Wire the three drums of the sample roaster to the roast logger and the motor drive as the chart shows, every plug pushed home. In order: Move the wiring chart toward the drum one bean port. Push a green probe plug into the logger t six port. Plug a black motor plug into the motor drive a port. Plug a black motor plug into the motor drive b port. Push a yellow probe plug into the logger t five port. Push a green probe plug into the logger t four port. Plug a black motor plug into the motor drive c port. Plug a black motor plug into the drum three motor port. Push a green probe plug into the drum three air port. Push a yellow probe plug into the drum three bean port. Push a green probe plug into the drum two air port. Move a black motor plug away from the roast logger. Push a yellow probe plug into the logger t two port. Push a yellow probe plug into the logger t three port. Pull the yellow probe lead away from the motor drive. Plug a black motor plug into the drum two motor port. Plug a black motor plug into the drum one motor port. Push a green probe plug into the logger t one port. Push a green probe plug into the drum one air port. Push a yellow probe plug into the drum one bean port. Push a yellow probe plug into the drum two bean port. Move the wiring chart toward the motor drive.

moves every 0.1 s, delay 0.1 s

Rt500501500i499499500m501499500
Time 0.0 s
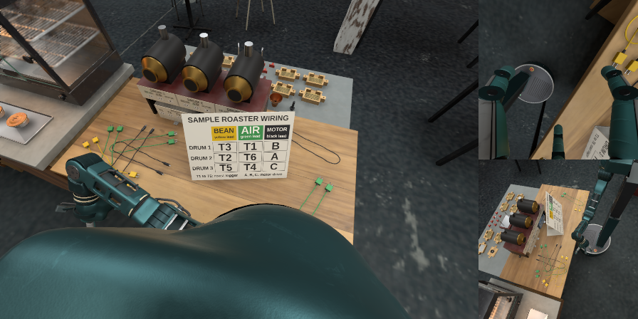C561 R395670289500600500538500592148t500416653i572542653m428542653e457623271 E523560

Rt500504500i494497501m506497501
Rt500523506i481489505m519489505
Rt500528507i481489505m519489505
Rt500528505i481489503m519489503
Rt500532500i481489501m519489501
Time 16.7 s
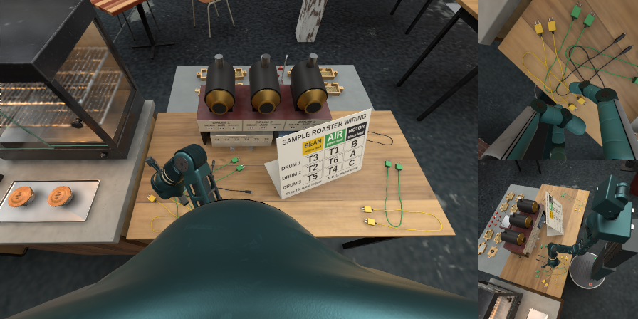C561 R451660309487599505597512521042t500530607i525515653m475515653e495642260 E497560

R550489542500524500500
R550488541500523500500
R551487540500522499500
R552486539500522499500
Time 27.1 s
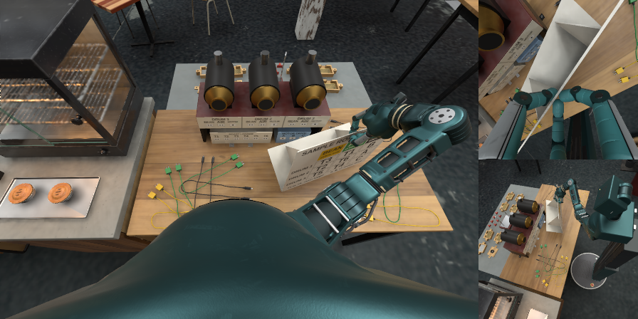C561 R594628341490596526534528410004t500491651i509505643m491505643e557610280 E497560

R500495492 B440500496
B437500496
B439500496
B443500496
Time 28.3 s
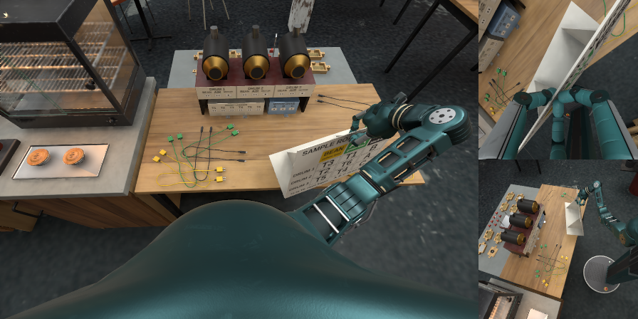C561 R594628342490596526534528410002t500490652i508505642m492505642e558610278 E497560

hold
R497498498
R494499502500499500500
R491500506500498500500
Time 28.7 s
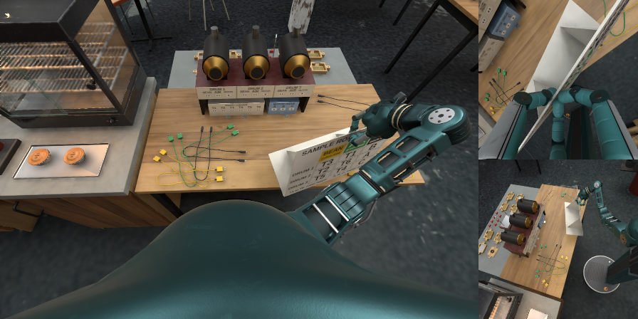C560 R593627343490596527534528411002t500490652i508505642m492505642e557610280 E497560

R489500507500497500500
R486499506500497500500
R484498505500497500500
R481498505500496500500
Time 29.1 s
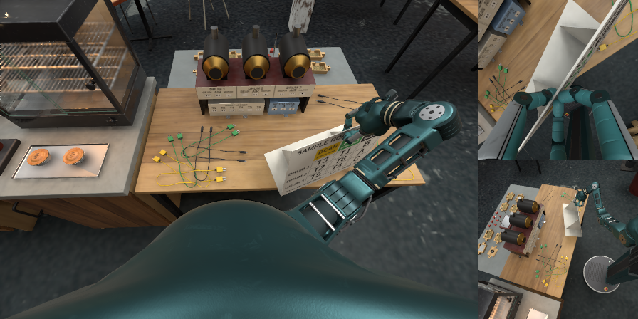C561 R587627345489596526538528412002t500490652i508505642m492505642e555611281 E497560

R478499507500496500500
R475499509500495500500
R473499510500495501500
R470499509500494501500
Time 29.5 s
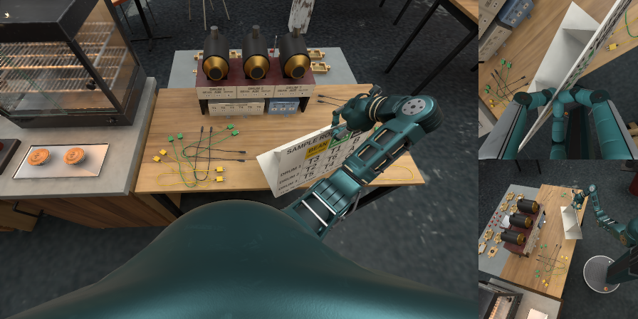C561 R576627349487596525545528415002t500490652i508505642m492505642e550614284 E497560

R468499509500493500500
R464499509501492500500
R462499509501492501500
R460499508500492501500
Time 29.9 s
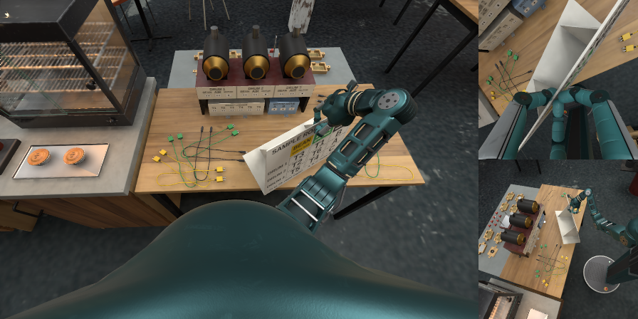C561 R563627352484596524553529420002t500490652i508505642m492505642e544617287 E497560

R459499507500492500500
R459499506500492500500
R460498506500491500500
R460498505500491501500
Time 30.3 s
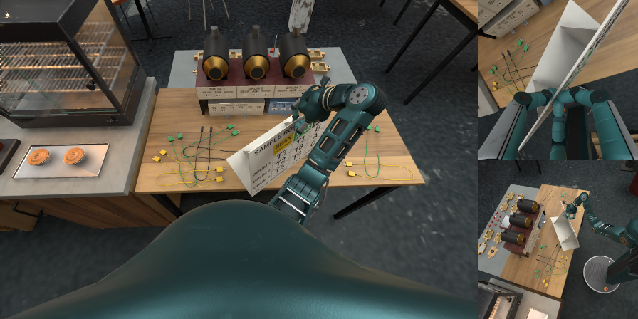C561 R545627355482596521562528427002t500490652i508505642m492505642e537619290 E497560

R459499504500491501500
R459499503500491500500
R459499503500491500500
R459499502500491501500
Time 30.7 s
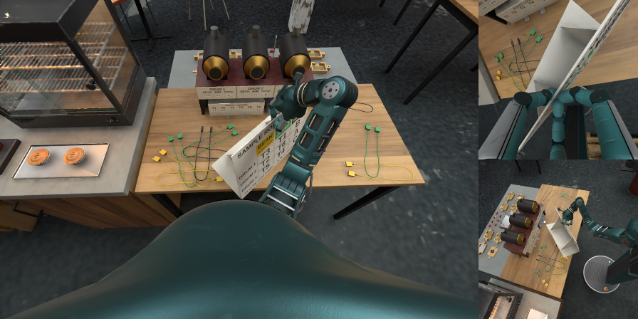C561 R528627357479596519571528436002t500490652i508505642m492505642e529621292 E497560

R459499502500491501500
R459499501500490500500
R459499500500490500500
R459499500500491501500
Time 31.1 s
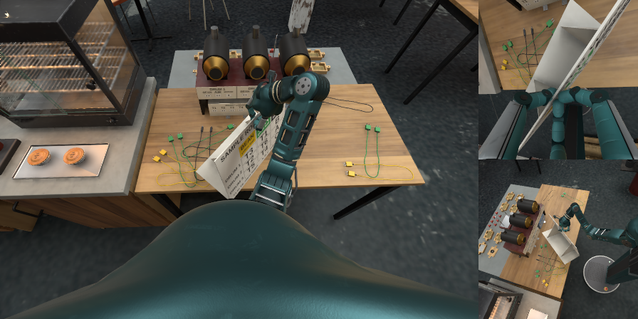C561 R511627357477596515580528446002t500490652i508505642m492505642e521623295 E497560

R459498499500491501500
R459498499501490500500
R459499499501490500500
R459499498500490501500
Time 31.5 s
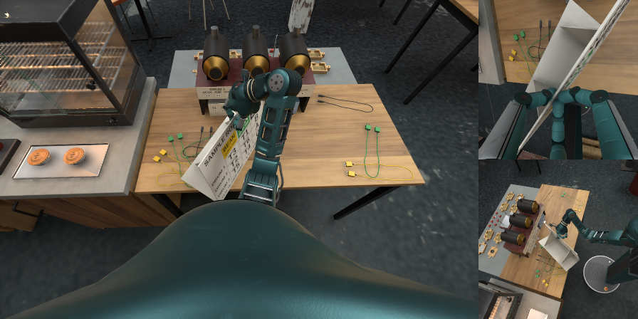C561 R493627357475596513586528458002t500490652i508505642m492505642e513623297 E497560

R459499497500491501500
R459498497500491500500
R459499497500491500500
R460499496500491501500
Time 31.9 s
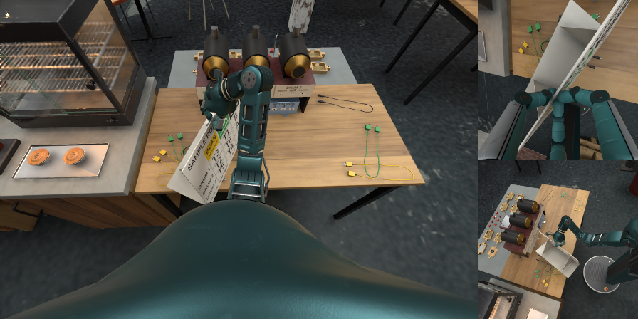C561 R476627356474596509591528470002t500490652i508505642m492505642e504623298 E497560

R461499495500491501500
R463498494500491501500
R465498494500492500500
R467499494501492500500
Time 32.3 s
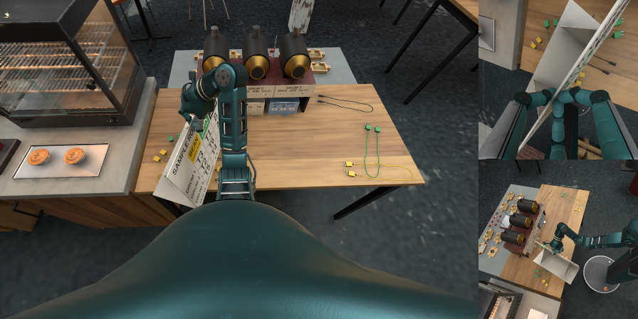C561 R458627353473596505595528483002t500490652i508505642m492505642e496622299 E497560

R469499494501493501500
R472499494500494501500
R474498494500494500500
R476498493500495500500
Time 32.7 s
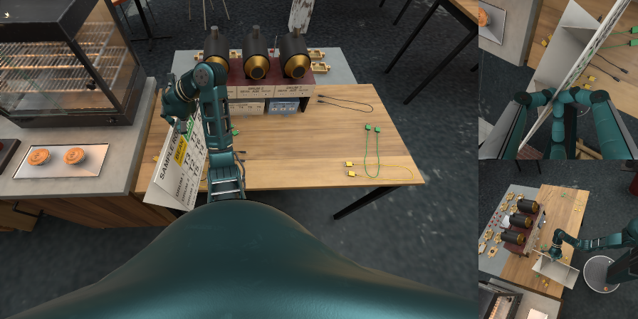C561 R446627351472596502596528492002t500490652i508505642m492505642e489621300 E497560

R478499493500495501500
R480499493500495501500
R483499494500496500500
R485499495500497500500
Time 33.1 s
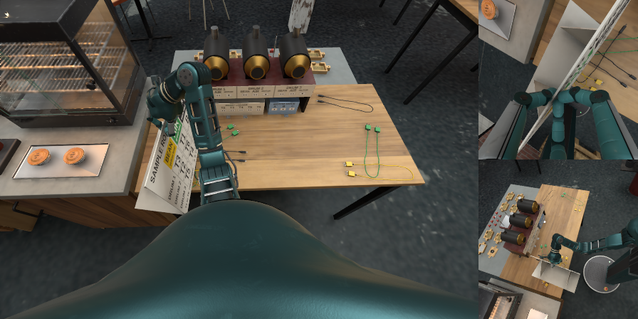C561 R439627348472596501596528498002t500490652i508505642m492505642e485620299 E497560

R486499495500497501500
R488498495500497501500
R490498496500498500500
R492499497500498500500
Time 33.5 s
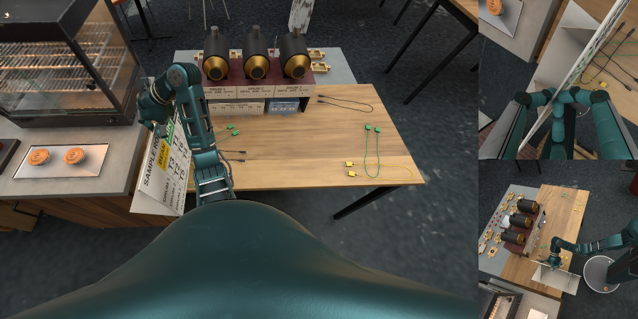C561 R433627346472596499596528501002t500490652i508505642m492505642e482619299 E497560

R494499498
R496499498
R497499498500499500500
hold
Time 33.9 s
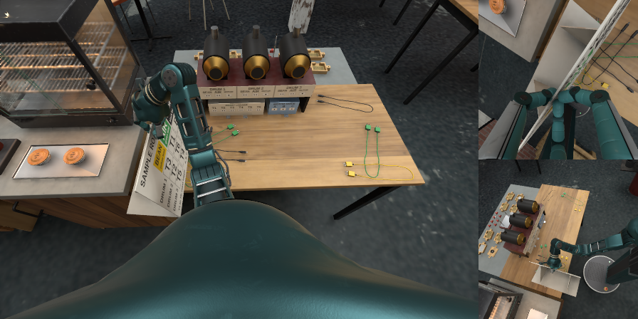C561 R431627346472596499596528503002t500490652i508505642m492505642e481619299 E497560

R499498499
hold
hold
hold
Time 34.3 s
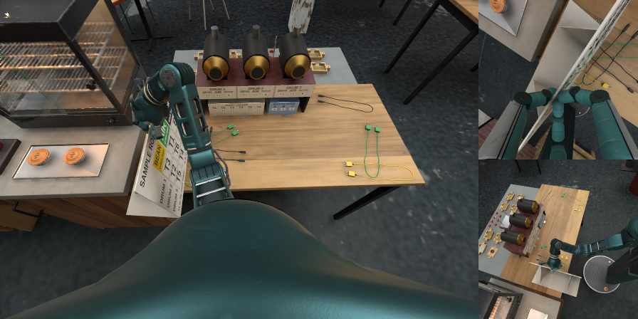C561 R431627345472596499596528503002t500490652i508505642m492505642e480619299 E497560

B502500500
B509500500
B519500500
B529500500
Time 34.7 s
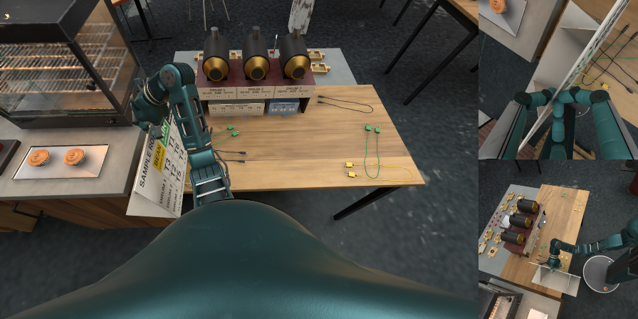C560 R431626346472596499596528503002t500490652i508504641m492504642e480619300 E497560

R500502505 B538500500
B546500501
B554500501
B560500501
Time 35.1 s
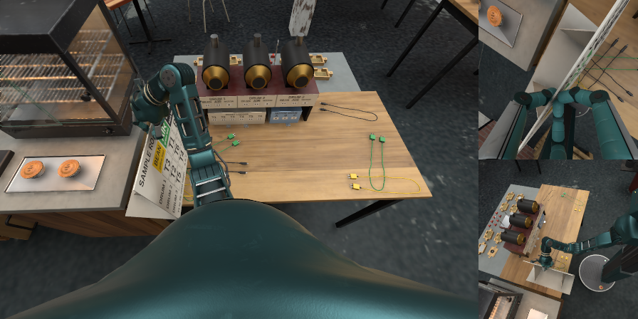C561 R431627346472596499596528503002t500490652i507504641m492505642e481619296 E497560

B565500501
B568500501
B571500501
B572500500
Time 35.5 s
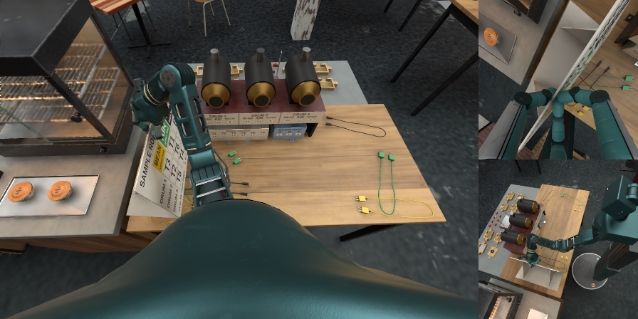C561 R431627345472596499596528503002t500490652i507504641m492504641e481619295 E497560

B571500500
B567500500
B564500501
B559500501
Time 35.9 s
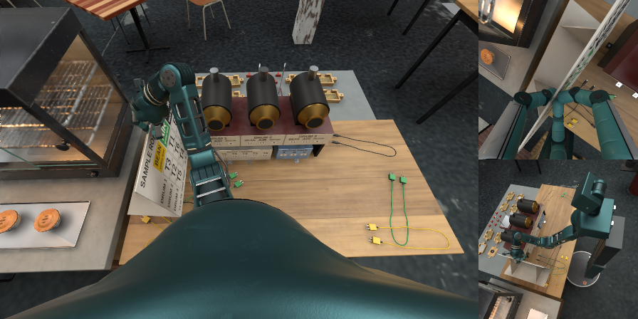C561 R431627345472596498596528503002t500490652i507504641m492504641e481619298 E497560

B552500501
B544500500
B536500500
B527500500
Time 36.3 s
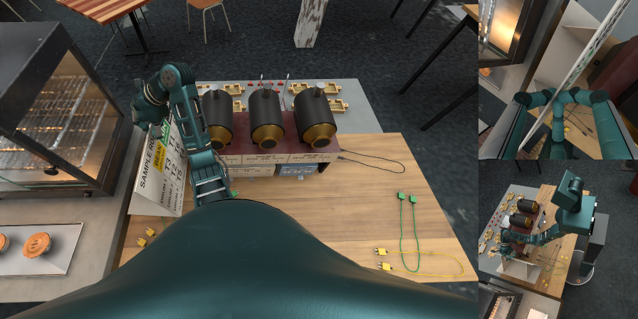C561 R431627345472596498596528503001t500490652i507504641m493504641e481619298 E497560

B517500500
hold
hold
hold
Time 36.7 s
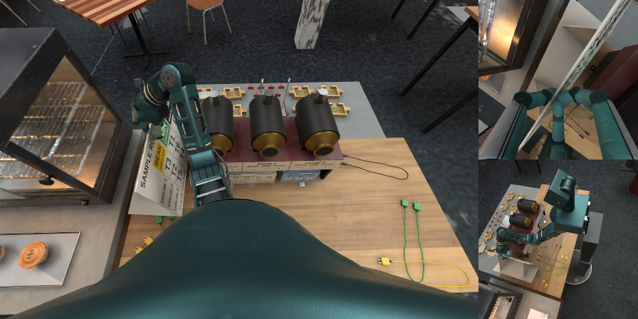C561 R431627345472596499596528503001t500490652i507504641m493504641e481619299 E497560

R499498502 B501500500
R498499509
R497500515
R496500516
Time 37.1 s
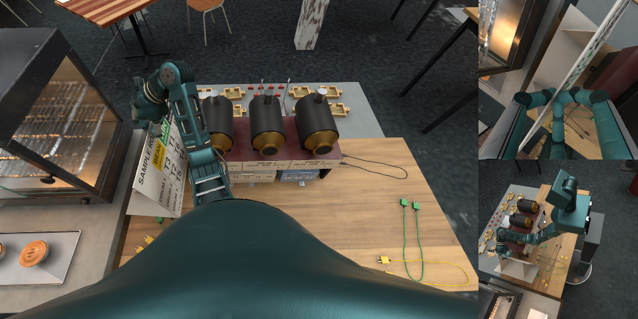C561 R430627348472596498596528503001t500490652i507504641m493504641e480617301 E497560

R495499517500501500500
R494498518
R494500519
R494504519500501500500
